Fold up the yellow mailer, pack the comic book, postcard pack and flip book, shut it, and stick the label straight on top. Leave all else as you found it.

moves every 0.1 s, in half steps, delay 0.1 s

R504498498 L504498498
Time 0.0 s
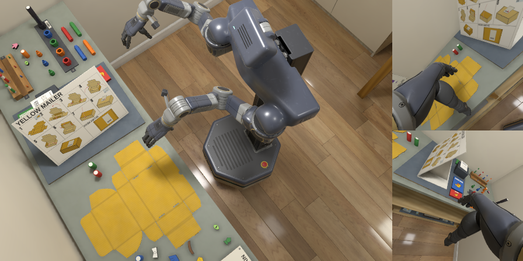C570 R413820481500600500408500460096t515488623i521606624m504606625r487607622l472604602e485822520 L441828367500600500592500540096t515512623i521394624m504394625r487393622l472396602e510829409

B498503506
B492512520
L504500498 B484522538
R510492492 L510498492 B477529552
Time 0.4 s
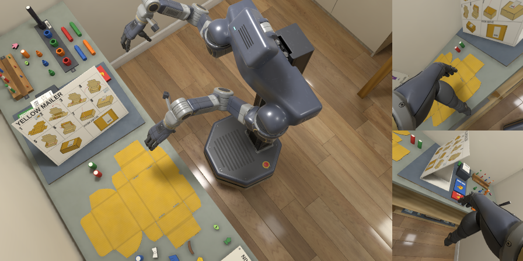C570 R413821475501600499410500457096t515488623i521606624m504606625r487607622l472604602e484822517 L445828362501600499590500543096t515512623i521394624m504394625r487393622l472396602e512829407

B475532558
B477531554
B482524543
B489514525
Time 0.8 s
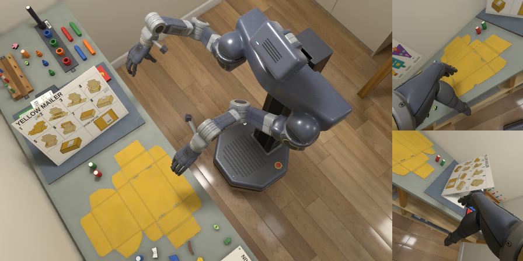C570 R423819442500600500418500442096t515488623i521606624m504606625r487607622l472604602e483822498 L473828336500600500582500558096t515512623i521394624m504394625r487393622l472396602e529829393

hold
hold
hold
hold
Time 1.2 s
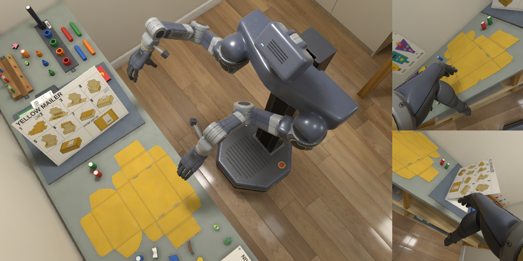C570 R422820439500600500420500440096t515488623i521606624m504606625r487607622l472604602e484822492 L475828334500600500580500560096t515512623i521394624m504394625r487393622l472396602e533829390

hold
hold
hold
hold
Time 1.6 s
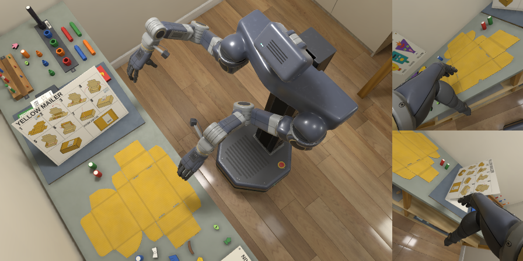C570 R423820439500600500420500440096t515488623i521606624m504606625r487607622l472604602e484822493 L476828334500600500580500560096t515512623i521394624m504394625r487393622l472396602e533829390

hold
hold
R504500498 L504502498
R504510500e500514500 L504512498e500514500
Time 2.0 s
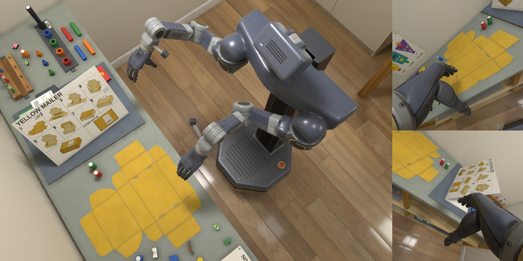C570 R423820439500600500420500440096t515488623i521606624m504606625r487607622l472604602e484822493 L476828334500600500580500560096t515512623i521394624m504394625r487393622l472396602e533829390

R504526500e500530500 L504528500e500528500
R502540500e500542500 L504542500e502540500
R502550500e504548498 L502550500e504548500
R504548500e504548498 L502548500e504548498
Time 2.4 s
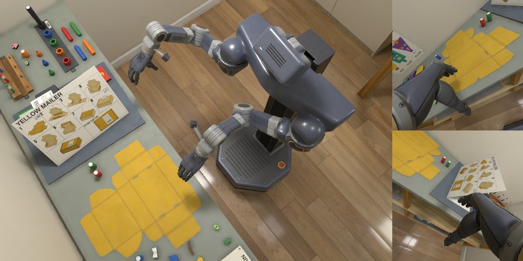C570 R423827439500600500420500440096t515488623i521606624m504606625r487607622l472604602e484827492 L476835334500600500580500560096t515512623i521394624m504394625r487393622l472396602e534835390

R504538500e500540500 L504538500e500540500
R504536500e498538500 L504536500e498538500
R502538500e498542500 L502538500e498540500
R502540500e498542498 L502542500e500542500
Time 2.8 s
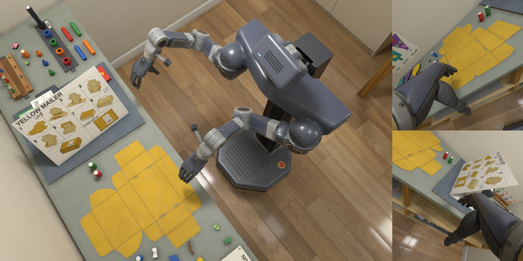C570 R423837439500600500420500440096t515488623i521606624m504606625r487607622l472604602e485837492 L476845334500600500580500560096t515512623i521394624m504394625r487393622l472396602e534845390

R502538498e498540500 L502540500e500540500
R504536498e498538500 L504536500e498538500
R504526500e494532502 L504526500e492530500
R504512500 L502512500e492516500
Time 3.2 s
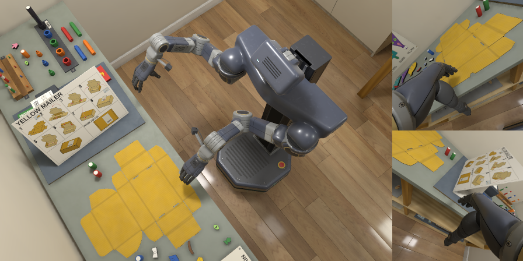C570 R423845439500600500420500440096t515488623i521606624m504606625r487607622l472604602e484846492 L476854334500600500580500560096t515512623i521394624m504394625r487393622l472396602e534854390

hold
hold
hold
hold
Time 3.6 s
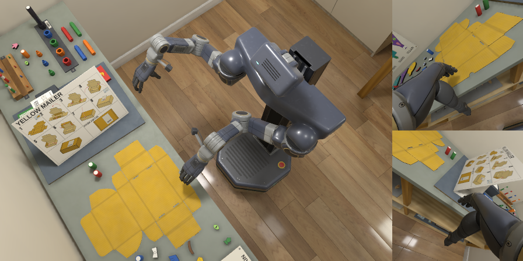C570 R423846439500600500420500440096t515488623i521606624m504606625r487607622l472604602e484848493 L476854334500600500580500560096t515512623i521394624m504394625r487393622l472396602e533856390

hold
L500498498
R502498500 L492492494498502504500
L478482490494506510500e494504486
L464472487490508516500e490506476
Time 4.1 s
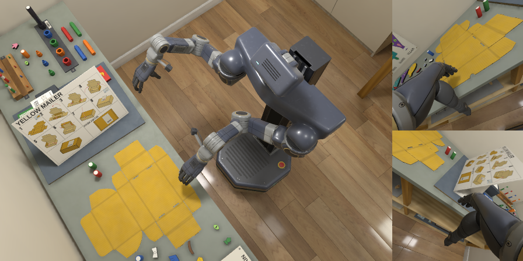C570 R423846439500600500420500440096t515488623i521606624m504606625r487607622l472604602e484848493 L474853333498600499581502559096t515512623i521394624m504394625r487393622l472396602e533855390

L452462483488512520500e486508470
L440454481484516524500e481506462
L430444479482518530500e479508452
L424436479480520532500e479510444
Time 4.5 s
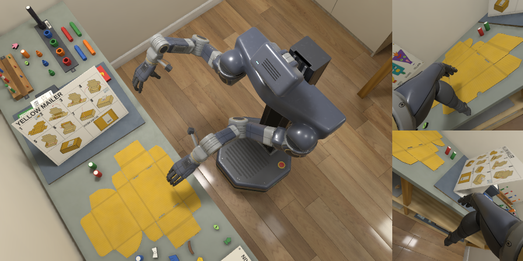C570 R423846439500600500420500440096t515488623i521606624m504606625r487607622l472604602e484848493 L461844329482598490585521549096t515512623i521394624m504394625r487393622l472396602e529856384

L422430481479522534500e481510436
L420430485479524536500e483510428
L420432489481526536500e487512422
L424438493483526536500e491512416
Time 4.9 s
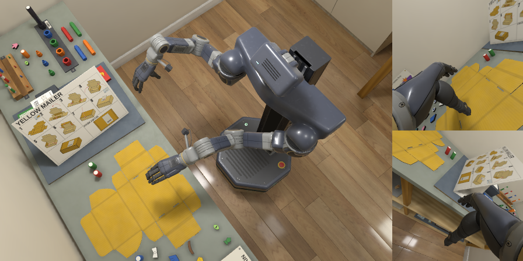C570 R423846439500600500420500440096t515488623i521606624m504606625r487607622l472604602e484848493 L442829326456588480583548529096t515512623i521394624m504394625r487393622l472396602e525858370

L428450493485528534500e497512410
L434464493488528530500e505512406
L442476489492526528500e511510404
L446488487494524524500e515504402
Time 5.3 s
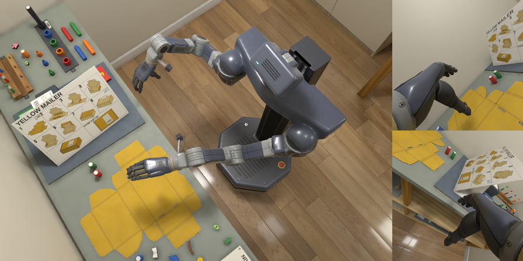C570 R423846439500600500420500440096t515488623i521606624m504606625r487607622l472604602e484848493 L425819324434573483573568507096t515512623i521394624m504394625r487393622l472396602e523860351

L450498485496520516500e513492404
L456506481496516508500e511478410
L462516473496512500500e513470414
L467524458496508496500e513462418
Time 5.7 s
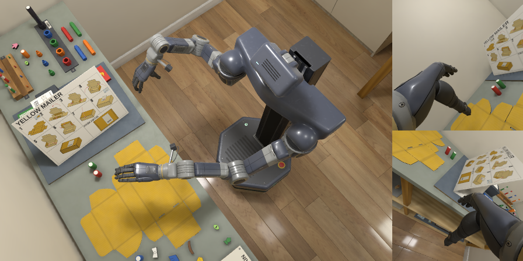C570 R423846439500600500420500440096t515488623i521606624m504606625r487607622l472604602e484848493 L414819321426567490567574495096t515512623i521394624m504394625r487393622l472396602e526858331

L473534442494502492500e515458424
L481540426494496490500e517456430
L491540410494492488500e519454434
L502540398494488486500e521454440
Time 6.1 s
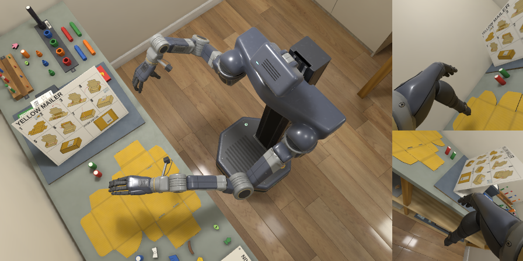C570 R423846439500600500420500440096t515488623i521606624m504606625r487607622l472604602e484848493 L408828307431571487572569492096t515512623i521394624m504394625r487393622l472396602e529849314

L512538392494484488500e523458446
L518534390494484490500e525462454
L524528390494484490500e523462460
L528522398496484492500e521466466
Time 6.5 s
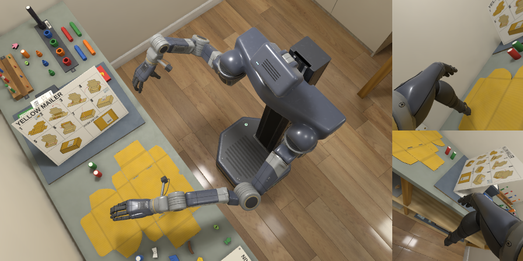C570 R423846439500600500420500440096t515488623i521606624m504606625r487607622l472604602e484848493 L410836283440576476579561497096t515512623i521394624m504394625r487393622l472396602e534840302

L531518410498484494500e520474474
L529512424498486496500e516478480
L525508442498490496500e512480484
L519504460498492498500
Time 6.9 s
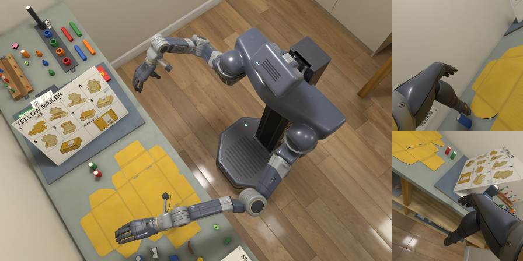C570 R423846439500600500420500440096t515488623i521606624m504606625r487607622l472604602e484848493 L416840263446578468581558505096t515512623i521394624m504394625r487393622l472396602e539834295

L512502480498496498500
hold
hold
hold
hold
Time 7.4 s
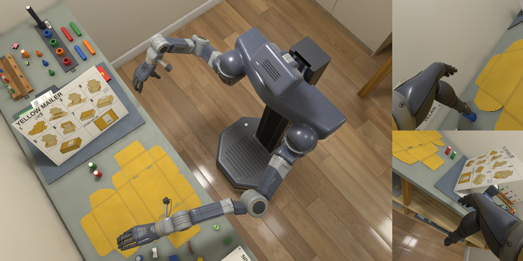C570 R423846439500600500420500440096t515488623i521606624m504606625r487607622l472604602e484848493 L418841259448579466582557507096t515512623i521394624m504394625r487393622l472396602e540833294

L504498502
L506496502
hold
hold
hold
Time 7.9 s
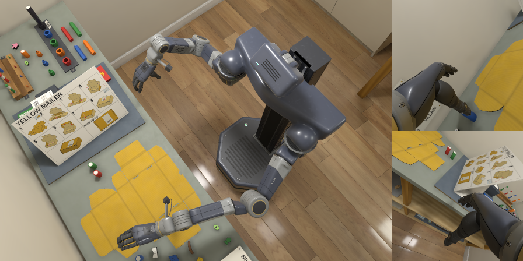C570 R423846439500600500420500440096t515488623i521606624m504606625r487607622l472604602e484848493 L418840260448579466582557507096t515512623i521394624m504394625r487393622l472396602e540833294

R496496478498498504500t500502501i500499500m500499500r500499500l500499500 L504502500t500498500i500501500r500502500l500501501
R489494458496496506500t500507502i500496501m500498500r500497500l500498501 L504506500t500493502i500504501m500502500r500504500l500503502
R485492446496494508500t500504501i500498501 L504510500t500495501m500504500r500504500
R483492442496494508500t500511503i500494502m500494500r500496500l500497502 L502512500t500496501i500504501r500503500
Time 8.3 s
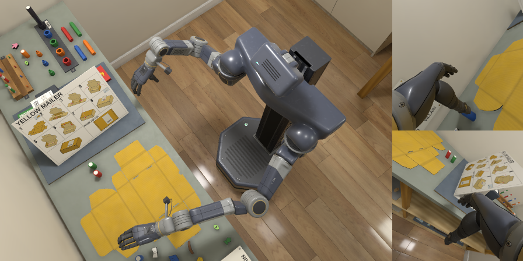C570 R421846433498600498421497439096t515492624i521603625m504605625r488605622l472603603e482848491 L418841260448579466582557507096t515508624i521397625m504395625r488396622l472397603e540833294

R479490428496492510500t500501500i500498501m500499500r500497500 L502510500m500505500r500503500l500502501
R475490416494492512500t500506501i500495501m500499500r500495500l500496502e459492467 L504508502t500495501i500504501m500501500r500505500l500503502
R473490410492492514500t500498499i500499499m500497500r500497500l500499500e459492463 L504508502t500498500i500503500m500503500r500503500l500502501
R473490412492490514500t500501499i500498499m500495500r500495500l500497501e461494461 L504510500t500495501i500503500r500505500l500504502
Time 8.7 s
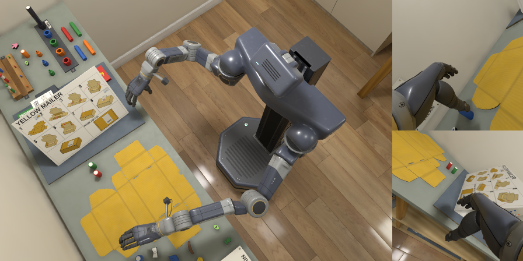C570 R415844416490599494425489434088t515497625i521599626m504603625r488600622l472599605e474847485 L418844260448579466582557507089t515504625i521401626m504399625r488401622l472400605e541835294

R475490412494490514500t500501499i500498499m500495500l500501500 L504510500t500485501i500507501m500505500
R473492412494492514500t500503500i500496500m500495500r500495500l500496502 L504510500t500497499i500504499m500505500r500505500l500503501
R473494410492490512500t500503500i500495500m500495500 L504508500m500505500
R473494410492490512500t500504500i500498500m500499500r500495500l501494503 L504510500t500503499i500501499m500505500r500505500l500503501
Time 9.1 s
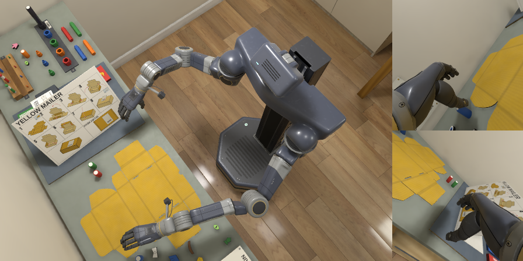C570 R408842397481598489432479430082t515499625i521595625m504596625r488595622l472597606e465846476 L418846260448579466582557507074t515495625i521408626m504404625r488405622l472405607e541836294

R475494410492492514500t500515501i500493501m500497500e471496450 L504510502i500502500m500505500r500503500l500502501
R473496412492492514500t500504500i500495500m500495500r500495500l500495502e473494452 L504510502t500493501i500505501m500502500r500505500l500504502
R473496412492490514500t500502500m500495500r500496500e475494448 L502508502t500498500i500504500m500503500r500503500
R473496412492490514500t500499499i500498499m500495500r500495500l500495501 L502508502t500495500i500503500r500505500l501505501
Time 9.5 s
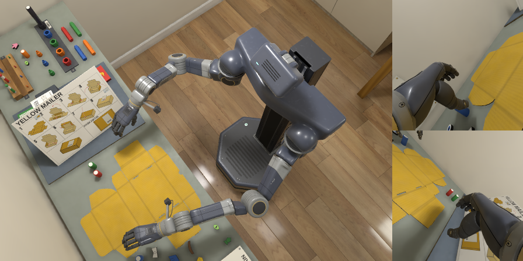C570 R400842377473595482439469427067t515508625i521588626m504592625r488590622l472591608e459845465 L418849260448579466582557507070t515495625i521410626m504409625r488410622l472408608e541837294

R473496412494492514500i500497500m500495500 L504508502t500486499i500508500m500505500r500503500
R473498412494492514500t500502500i500495500m500495500r500495500l500495500 L504510500t500498500i500505500m500505500r500504500l500504500
R473498412492490514500t500504500i500495500m500495500 L504510500t500498500m500505500r500503500
R473498412492490514500t500504500i500495500m500495500r500495500l500495500 L504510502t500499500i500501500m500501500r500505500l500504500
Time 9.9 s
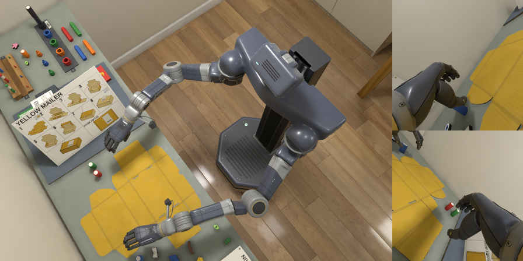C570 R393841357466591476448460424062t515508625i521584625m504586625r488585622l472586609e454844452 L418851259448579466582557507057t515488625i521417626m504414625r488415622l473414609e541838295

R471498412492492514500i500496500m500495500r500496500l500497500e487486438 L504508504t500488499i500505500m500502500
R471498412492492512500t500504500i500495500m500495500r500495500l500496500e489482436 L502508502t500497500i500504500m500505500r500505500l500504500
R471500412492492512500t500504500i500496500m500495500r500496500l500497500e493484432 L502508502t500499500
R471500412492492514500t500504500i500495500m500495500r500495500l500495500 L504508502t500501500i500503500m500505500r500504500l500504500
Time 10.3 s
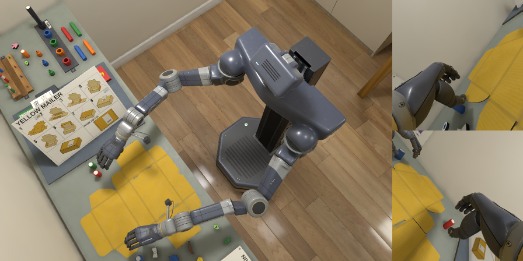C570 R386841337460586469457452423052t515512625i521579625m504580625r488579622l472581609e451841439 L418854259448579466582557507048t515482625i521421625m504418625r488420622l473418609e541840295

R471502414492490514500t500504500m500495500 L504508502m500505500
R473506420492492512500t500504500i500495500m500495500r500496500l500496500 L504508502t500494499i500504500m500501500r500504500l500504500
R479522436494494510500t500504500i500497500 L504510502t501483497i500509499m500504499l500503500
R485538456496496508500t500505500i500496500m500496500r500496500l500496500 L502510502t500496500i500505500m500505500r500505500l500505500
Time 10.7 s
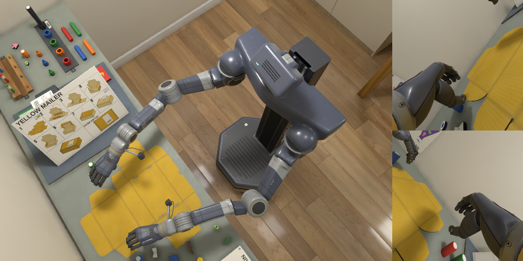C570 R380843319455581462467445423042t515517625i521574625m504574625r488575622l472576609e451837423 L418856259448579466582557507042t515481624i521424626m504422625r488424622l473422609e542841295

R492560478496498506500t500505500i500497500 L502508504l500503500
R498572492t500505500i500497500m500497500r500497500l500497500 L502508504t499503501i500502500m500504500r500505500l500504500
R502560500m500499500r500498500 L504508502t500502500i500501500l500503500
R504538500t500510498i500495499m500497499 L504508502t500494499i500504499
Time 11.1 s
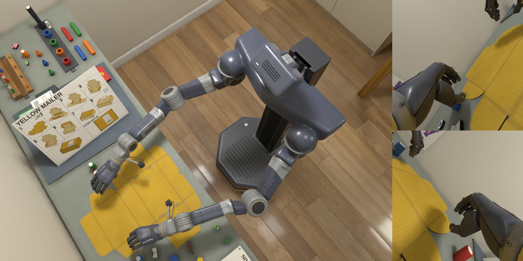C570 R377856314453578460470443424032t515522625i521570625m504570625r488571622l472573609e454842417 L418858259448579466582557507033t515477624i521430625m504427625r488429622l472426609e542842296

R504516502t500503500i500498500m500499500 Lt500499500i500501500m500503500
Rt499500500i500501500 Lt500496500i500502500m500501500
Rt500496501 Lt501491498i500505499m500503499
Ri500502500 Lt500500501i501500500m499500500
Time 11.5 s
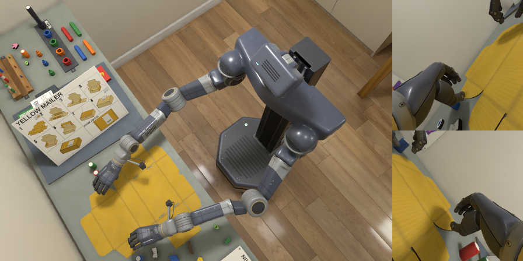C570 R377859314452578460470443424027t515526624i521568625m504569625r488570622l472572609e455844416 L418859259448579466582557507028t515473624i521432625m504430625r488430622l472428609e542842296

Rt500499500 Lt500504501i500498501m500501501
Li500496501m500500501
R504496502
R506496502
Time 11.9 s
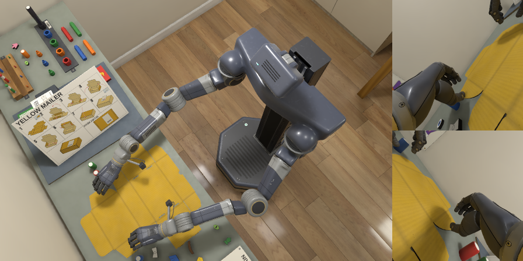C570 R377859314453578460470443424030t515524624i521570625m504569625r488570622l472572609e455844416 L418859259448579466582557507029t515475624i521431626m504430625r488430622l472428609e542842296

R506496504
hold
hold
hold
R504508502 L504510506
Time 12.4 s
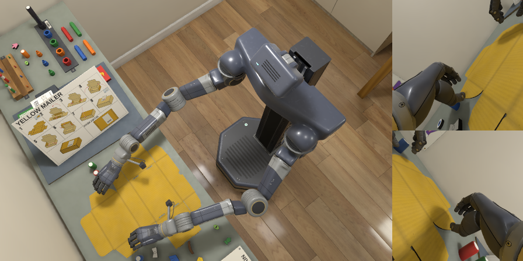C570 R378859314452578460470443424030t515524624i521570625m504569625r488570622l472572609e455844417 L418859259448579466582557507030t515476625i521431625m504430625r488430622l472428609e542842296

R504520504 L504520506
R506526506e500506500 L504526506
R506526506 L504524506
R508520508 L508520508
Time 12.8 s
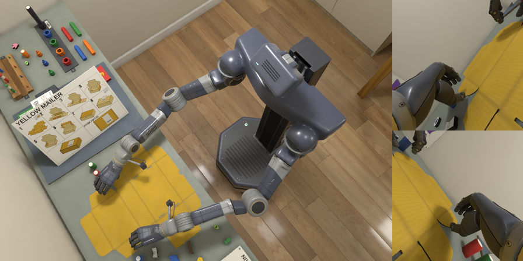C570 R378863314453578460470443424030t515524624i521570625m504569625r488570622l472572609e455846418 L418863260448579466582557507030t515476625i521431625m504430625r488430622l472428609e542844297

R514512510 L514514512
R526506518 L526508520t500501500
R536506525502498500500 L536504529e536534495
R544504529t501495501 L545502533t501505501e542540497
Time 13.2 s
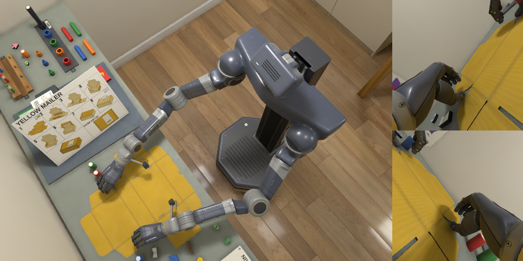C570 R380866317452578460470442424026t514528624i521570625m504569625r488570622l472572609e456849421 L421866262448578466582557506026t514472624i521431625m504430625r488430622l472428609e545849297

R547502533 L549502535t501506501e542542501
R549502533t502493501 L551502535e542542505
R549502533t502492501 L551502535500500500500t501507501e540540509
R549504533 L549502535t501507501e538538511
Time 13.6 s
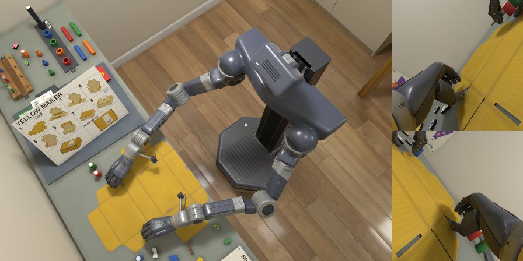C570 R390866323452578460471443423026t514528624i521570625m504569625r488570622l472572609e459857430 L431866269448578466582557506027t514472624i521431625m504430625r488430622l472428609e555858297

R547504533t502492501 L549502535t502508501e536536511
R547504533t502492502 L551504535e536534513
R547504533t502491502 L551504535t502508501e536532515
R548504531t502491502 L549504535e534530517
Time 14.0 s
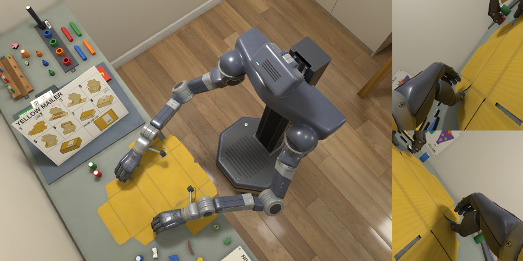C570 R400866330452578460471443423027t514527624i521570625m504569625r488570622l472572609e465865437 L441866276447578466581558506028t514474624i521431625m504430625r488430622l472428609e563866299

R544506529 L547504533e532528518
R536506523t503491501 L538504525t502508502e526522516
R526506518t503490501 L528504520e518514512
R514506508 L516506512e510506506
